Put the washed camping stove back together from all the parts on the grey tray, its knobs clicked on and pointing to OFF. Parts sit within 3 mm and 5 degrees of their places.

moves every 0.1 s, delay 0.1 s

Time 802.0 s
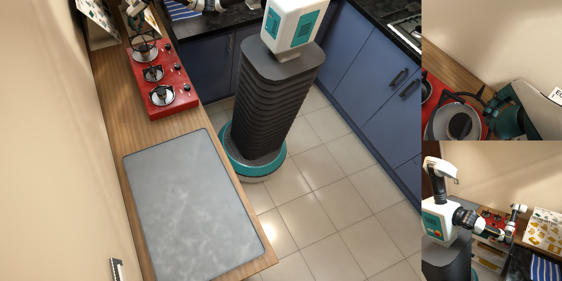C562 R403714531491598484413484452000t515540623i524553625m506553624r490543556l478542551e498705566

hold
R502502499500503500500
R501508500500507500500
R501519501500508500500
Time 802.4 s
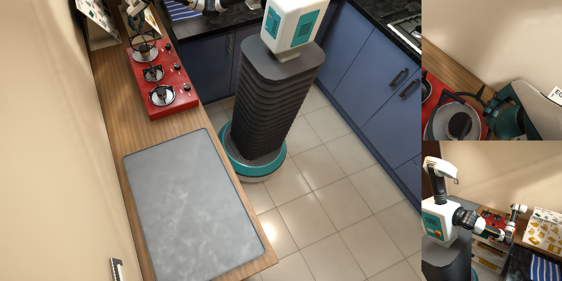C562 R403714532491598484413484454000t515540623i524553625m506553625r490543556l478542551e498706566

R501525500500507500500
R502523500500505500500
R502515500
R501506500
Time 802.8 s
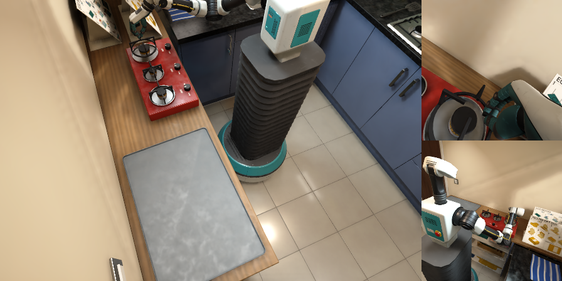C562 R403724532490598485409485463000t515540623i524553625m506553624r490543556l478542551e502711565

hold
R502497499
hold
R502497499
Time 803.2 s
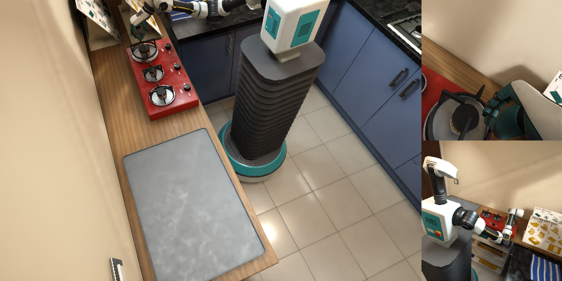C562 R402727532489598485408484463000t515540623i524553625m506553625r490543556l478542551e503712565

R502501499498501500500
R501504499497503499500
R501505499
R502504499499501500500
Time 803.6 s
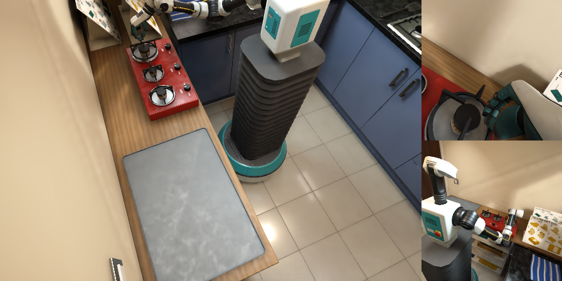C562 R403728532489598483408484465000t515540623i524553625m506553625r490543556l478542551e503712565

R502503499
R502503499
R501504499
R501504500
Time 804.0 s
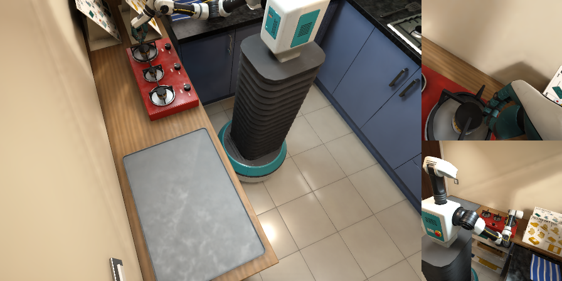C562 R402731532489598483407484466000t515540623i524553625m506553625r490543556l478542551e504713565

R502503500
R502503500
hold
R501498500
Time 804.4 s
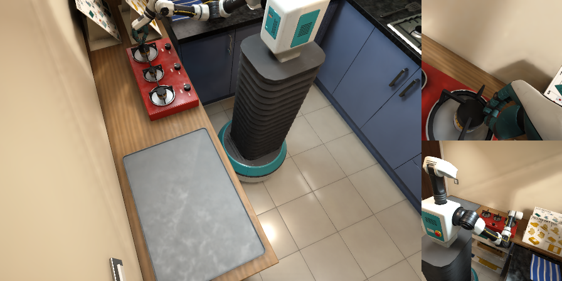C562 R403733532489598483407484466000t515540623i524553625m506553625r490543556l478542551e505714565

hold
hold
R501499499t502527487i496484492m499486492
Rt501500500i500499500m500499500
Rt500498500i501502500m501502500
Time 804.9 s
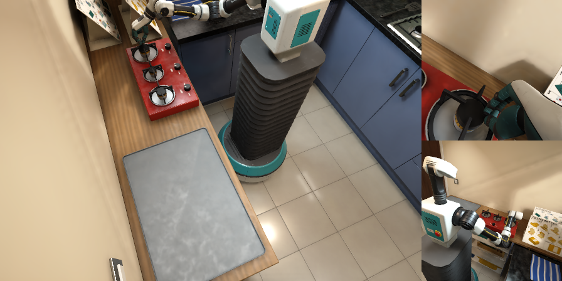C562 R402734532489598483407484466000t514539623i521554625m504554625r490543556l478542551e505714565

R502499500t501497500i502504500m502504500
Rt500495500i501507500m501507500r500499502l500499501
Rt500494500i501507499m501507500r500497503l501498505
Rt500496501i501504500m500504501r500498506l500499503
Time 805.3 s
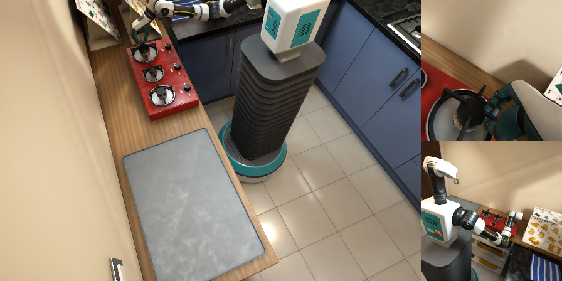C562 R403734532489598483407484466011t515534623i523560625m506559625r490542557l478541552e505714565

Rt500499501i500501500r500499504l501499505
R501493499l501499504
R501485499r500500502
R503475500r500500502l500499502
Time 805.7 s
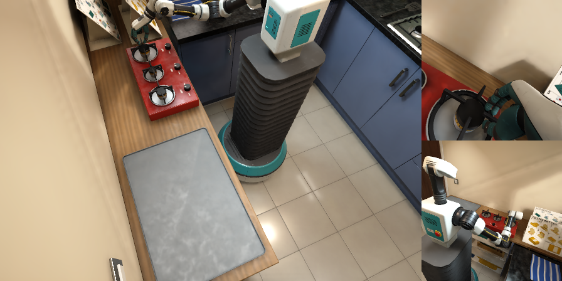C562 R402732532489598483407484466015t515531624i524562625m506562626r490540562l479539557e505714565

R508466502r500500502l500500502
R513461504t500488500i500512500m500512500r500500502
R518460507t500478500i500523500m500522500r500500502
R521465507i500520500r500500502
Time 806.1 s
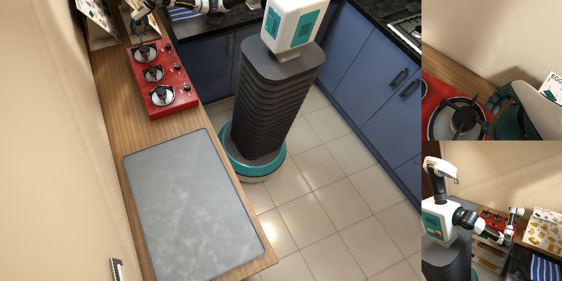C562 R406719533489598483407484466028t515526625i524568625m506569626r490540564l479539560e504709570

R520470507
R516476505
R512482503
R507489501
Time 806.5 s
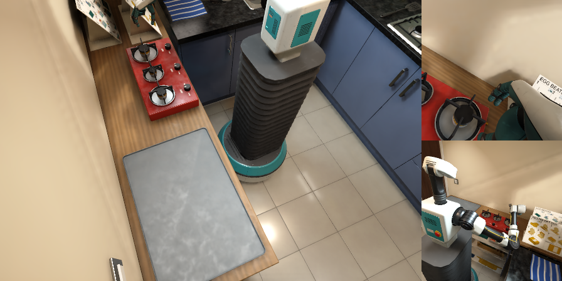C562 R413708537489598483407484466059t514510624i524584625m506584626r490540566l479539560e507698583

hold
hold
hold
R501498499
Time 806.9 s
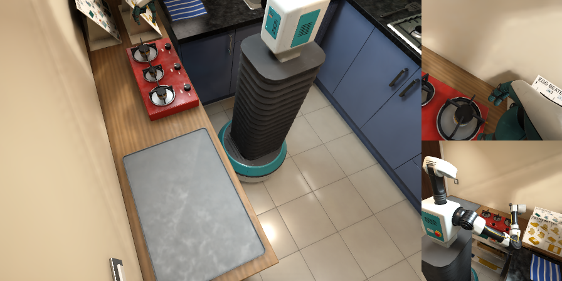C562 R414706537489598482407484466060t514510624i524584625m506584626r490540566l479539560e508695587

hold
hold
hold
hold
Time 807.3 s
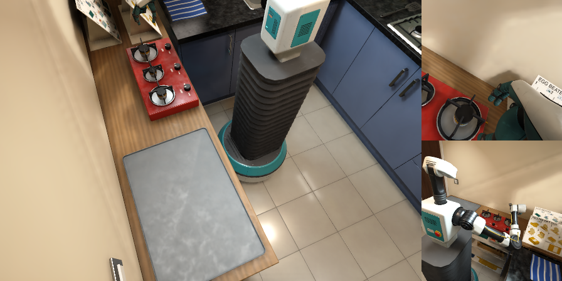C562 R414706537489598482407484466060t514510624i524584625m506584626r490540566l479539560e508694587

hold
hold
hold
hold
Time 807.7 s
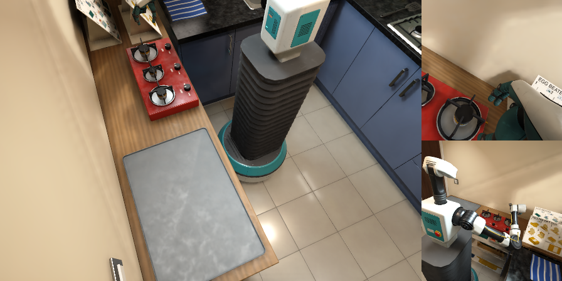C562 R414706537489598482407484466060t514510624i524584625m506584626r490540566l479539560e508694587

hold
hold
hold
hold
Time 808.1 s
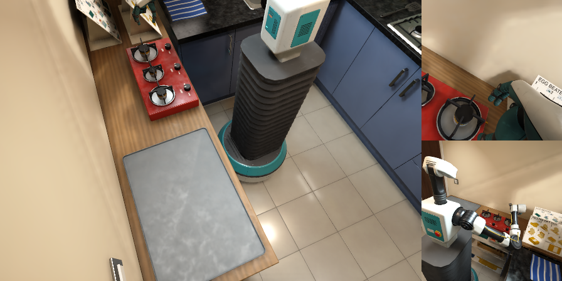C562 R414706537489598482407484466060t514510624i524584625m506584626r490540566l479539560e508694587

done
